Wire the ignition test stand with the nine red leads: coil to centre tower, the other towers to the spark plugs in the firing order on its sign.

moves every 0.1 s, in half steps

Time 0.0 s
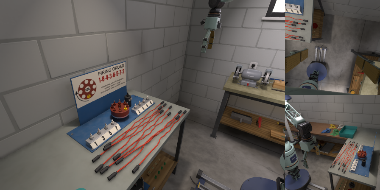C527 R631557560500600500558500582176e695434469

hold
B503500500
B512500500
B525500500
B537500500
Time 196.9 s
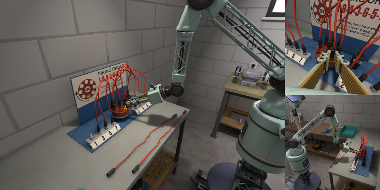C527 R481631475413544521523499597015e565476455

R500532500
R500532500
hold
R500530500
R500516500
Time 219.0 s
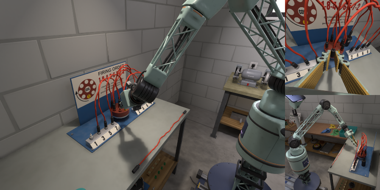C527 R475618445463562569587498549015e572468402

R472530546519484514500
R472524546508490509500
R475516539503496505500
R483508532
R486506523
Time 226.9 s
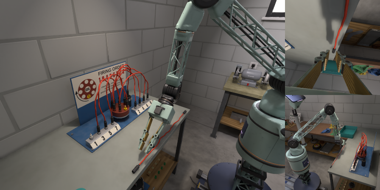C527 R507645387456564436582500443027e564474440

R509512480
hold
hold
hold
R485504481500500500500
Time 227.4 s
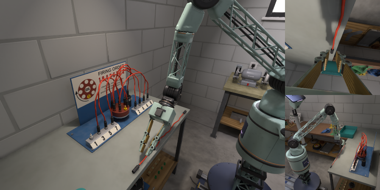C527 R507645385457564436583500444027e563475438

R472510463502502499500
R465518453
R469520456
R474524462501504502500
R478524469
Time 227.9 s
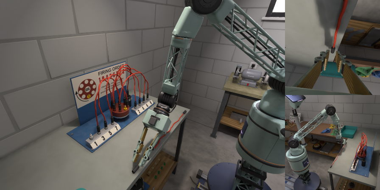C527 R499651374456565438582500443027e560480428

R487522483
R494524490
R497516495
R498508497500500500473
hold
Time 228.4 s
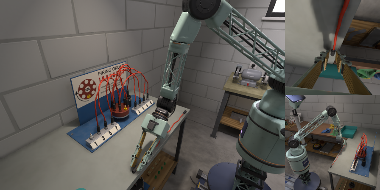C527 R497655371456565438582500442027e557485425

hold
hold
hold
hold
hold
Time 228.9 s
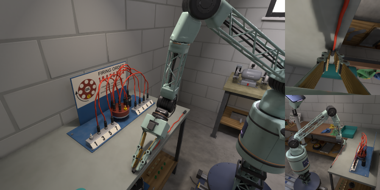C527 R497655371456565438582500442015e557485425

hold
R493480507501500502500
R483460513503498505500
R472446520515492512500
R463444521525486517500
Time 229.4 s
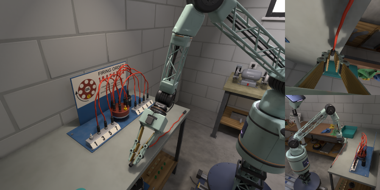C527 R493646375454566440584510446015e561478426

R463450521533480519500
R466458521539478520500
R463466521541478519500
R462468522542480518500
R459472521542478518500
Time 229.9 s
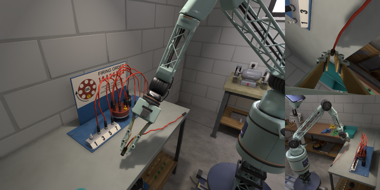C527 R482636381453576455588539474015e571465423

R459474521544478517500
R457478522543478515500
R457478522544478513500
R456480523545478512500
R455480522545478512500
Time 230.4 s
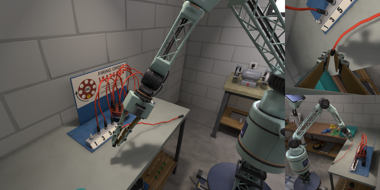C527 R471630387451584475584553513015e576461417

R455482522545478512500
R455482522546478509500
R450480522546480509500
R447482522546480506500
R447484522547480503500
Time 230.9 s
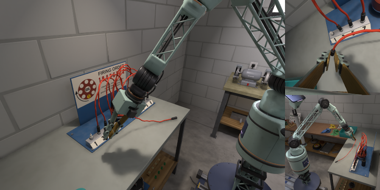C527 R459627393448585499573545551015e576462409

R443484522549480502500
R449490521548480500500
R449492521548482500500
R448500523548482498500
R447502524548484498500
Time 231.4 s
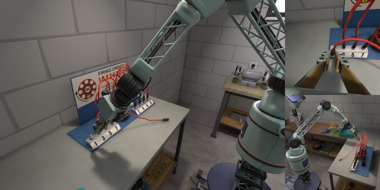C527 R446624400449582525561514578015e571470400

R447508529542488499500
R449514528532492501500
R458522524518498503500
R471530518
R486530511
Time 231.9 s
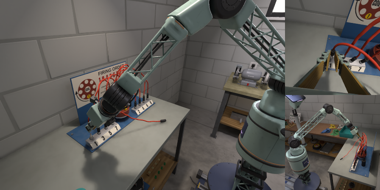C527 R435629406448576538558499581015e562483396

R496524505
R502514499
hold
hold
hold
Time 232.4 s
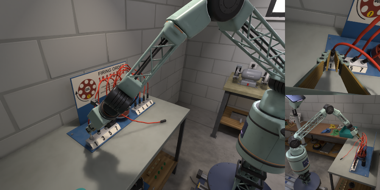C527 R435632406447576538558499582015e561485396

hold
hold
R500510500503500501500
R501520502
R500524500504500502500
R500518500503500501500
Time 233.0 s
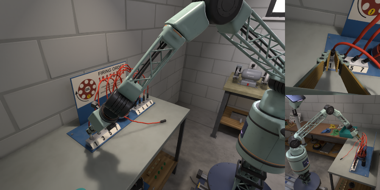C527 R435635407447575539558498581015e560488395

R500516500
R501516502
R500510500
hold
hold
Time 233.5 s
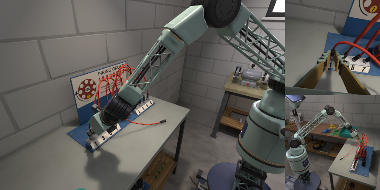C527 R435638406447575540558497581015e559490394

R500514500
R500526500
R500534500
R500534500
R498538501
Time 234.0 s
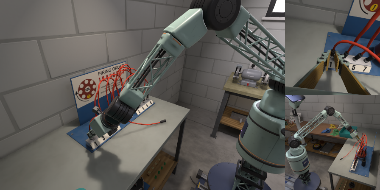C527 R435641407446573541558498581016e558492393

R500534500
R498534501
R499532503
R499520503
R498506501
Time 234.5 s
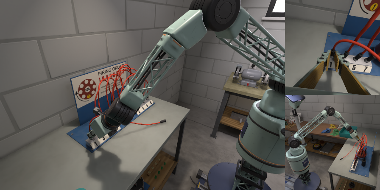C527 R435641406445573541558498581015e558492393

R500500500
R500496500
R500496500
hold
R500502500
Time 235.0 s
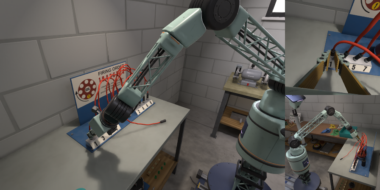C527 R435641406448576540558497581015e558492394

R500508500
hold
hold
R500502500501500502500
R500502500502498506500
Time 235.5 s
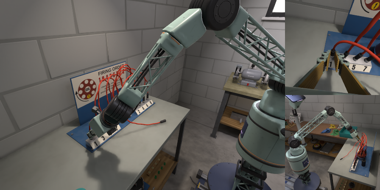C527 R435641406446574540558498582015e558492394

hold
R498500501
hold
hold
hold
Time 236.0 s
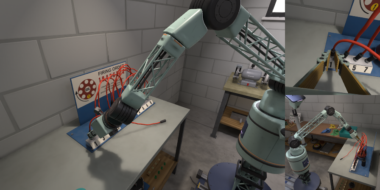C527 R435641406444573540557499582015e558492394

hold
R500500500500498504500
hold
hold
R500500500
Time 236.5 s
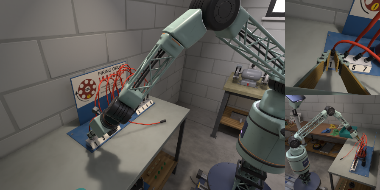C527 R435641406448575541558497581015e558492394

hold
hold
hold
hold
R501500502502498506511
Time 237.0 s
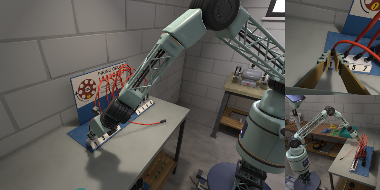C527 R435641406445573540558498582015e558492393

R500500500
hold
R498500501499500498500
hold
R501500502
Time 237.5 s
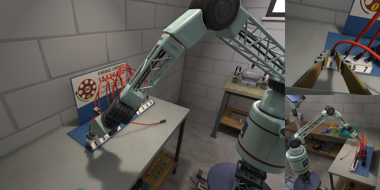C527 R435641407445573540557498582027e558492394

R507490496498500497500
R517472487497502495500
R531448478498498497500
R543432470497490499500
R551424468494480502500
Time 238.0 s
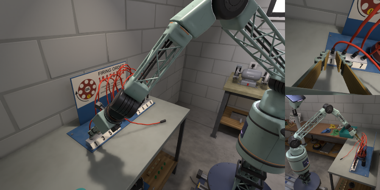C527 R441631402445575537555499584027e565481393

R557426466488470500500
R562440475483462496500
R567462493482462490500
R569482508481466486500
R573500522479466482500
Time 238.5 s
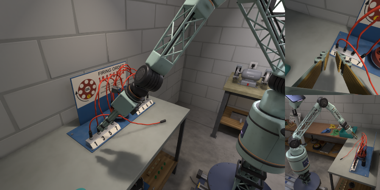C527 R457617397439579509527509596027e580458406

R582514547475466476500
R580528563475468471500
R567532557480472472500
R557534549487476475500
R548528543488480477500
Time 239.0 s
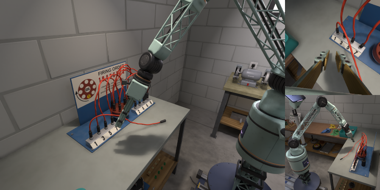C527 R475621410457589481504522597027e583453428

R548524545491480475500
R552526552494474468500
R559530560496470464500
R561532563500468460500
R561532558508468457500
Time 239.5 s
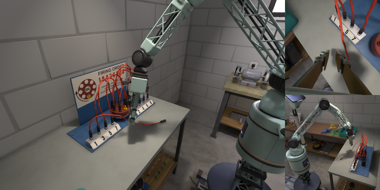C527 R489627423489595470488528595027e577459442

R557532556515468457500
R554530551520468457500
R549526547525470458500
R544526543531472459500
R544526539534474460500
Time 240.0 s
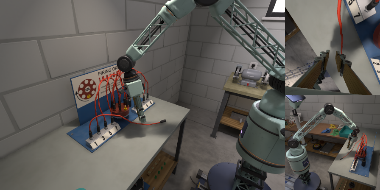C527 R503634437530595489470520593027e564474440

R540526536535474461500
R540526534537474462500
R540524534539476464500
R544528536540480465500
R546528539535484469500
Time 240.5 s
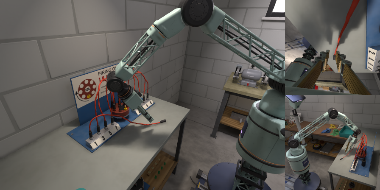C527 R514641446557578525455504589027e552493427

R546528539524490475500
R539524535514496481500
R522514519508498490500
R506504506
R502498499
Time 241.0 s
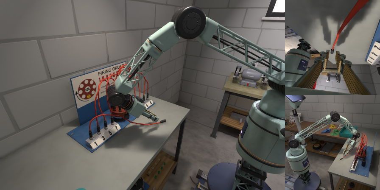C527 R522645453565567536452500588027e547503425

hold
hold
R504502502
R519508512
R537512521
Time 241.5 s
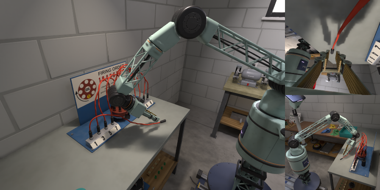C527 R524646454565566537451500587027e548502426

R545516526
R545520526
R537524521
R530526517
R518524510
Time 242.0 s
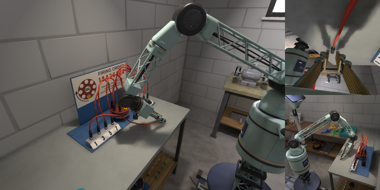C527 R535652460565566537451500587027e549500430

R512522507
R504514502
R501508502500500500473
hold
R500502500
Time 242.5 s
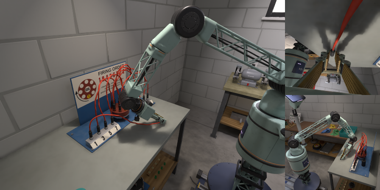C527 R536655461566566536452500587016e548502430

hold
hold
hold
hold
hold
R500476500499500503500
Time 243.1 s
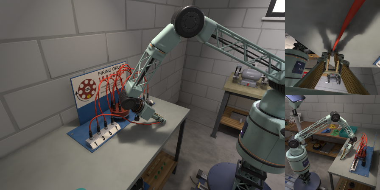C527 R536655461565566537451500587015e548502430

R500450500497504507500
R497430502487514517500
R493428507479524527500
R490434511475530532500
R486446511475532535500
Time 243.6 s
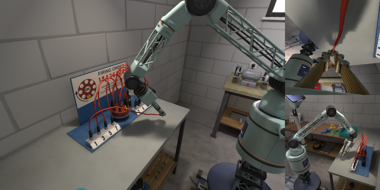C527 R535639462555581520464502593015e561478440

R482454509476534537500
R481456507479534537500
R477460505480534536500
R473466503481534538500
R471470502484534539500
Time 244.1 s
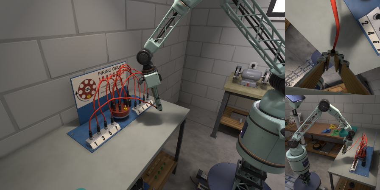C527 R529628463527596491491511599015e581457455

R467472500487536539500
R462474496491536539500
R458476494494538539500
R453478490499538539500
R450478489503536538500
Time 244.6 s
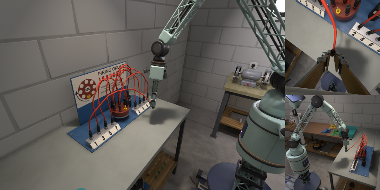C527 R519622461488598483519520596015e596444458

R448478486510536534500
R450478485513534532500
R444478479518532529500
R440478477523534528500
R439480475525532524500
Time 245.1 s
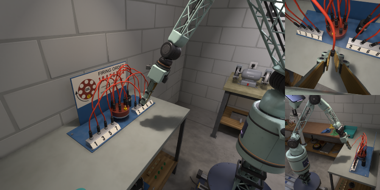C527 R504616457458591504544517588015e600438445

R441482478527528521500
R440486481527528516500
R436500486529532515500
R434514497530538514500
R438526511528536511500
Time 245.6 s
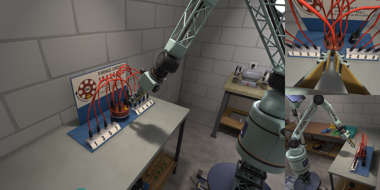C527 R488614453452580537566505575015e590446426

R452534526522530505500
R460530535513518506500
R467520533506508506500
R473508529
R481504522
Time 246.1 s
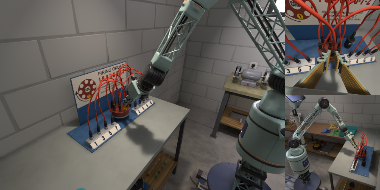C527 R478621461458574553577499563015e577459422

R490502514
hold
hold
R499500498
hold
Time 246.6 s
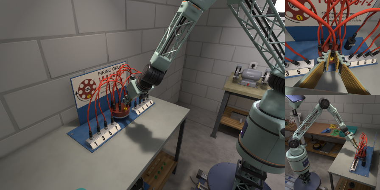C527 R477621463457573553577500564015e576459423

hold
R500506500
R499514498503500501500
R497520499
R500520500
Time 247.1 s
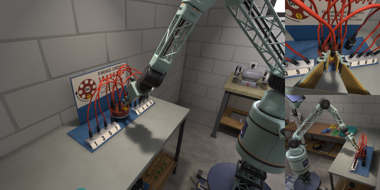C527 R476623463457573553577499564015e575461422

R501518502
R500514500
R500508500
hold
hold
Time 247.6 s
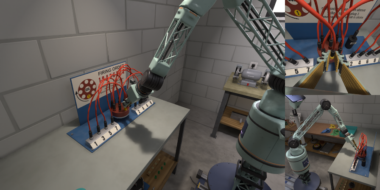C527 R476626463457573553577499564015e573463422

hold
R498514501
R498526501
R500532500
R498534501
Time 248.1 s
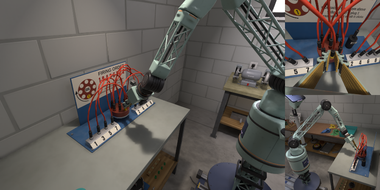C527 R477628463455571555577499564015e571465421

R498538501
R499540503
R499534503
R499530503
R498518501
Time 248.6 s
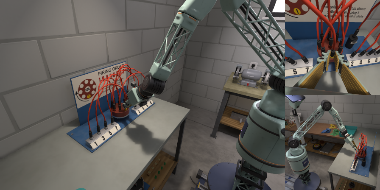C527 R477629463455570555577499563015e570467421

R498504501
R498498501
R498494501
R498494501
hold
R498500501
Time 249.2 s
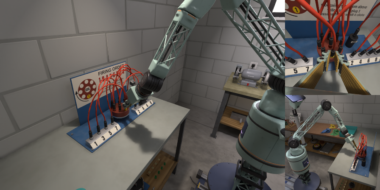C527 R477629463457573553577499564015e571465422

R500504500
R498506501
hold
R498506501500500500500
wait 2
R500500500
hold
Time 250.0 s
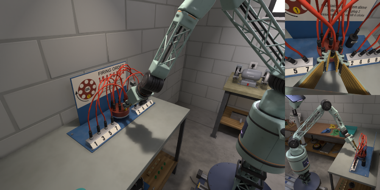C527 R477629463457572554577499564015e571465422

hold
hold
R500500500500500500511
hold
hold
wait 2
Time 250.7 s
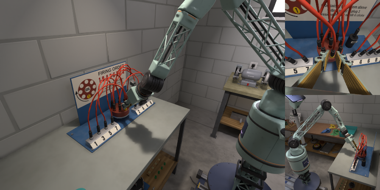C527 R477629463457572554577499564026e571465422

R506488491
R514470481
R525452472
R531442466500500500540
R541434460500500500540
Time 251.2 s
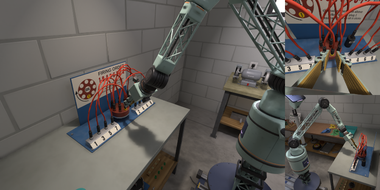C527 R481620457456572553577500564026e579457419

R551428453499502498540
R555430453501502497540
R556436455501502497539
R555448460
R551454465
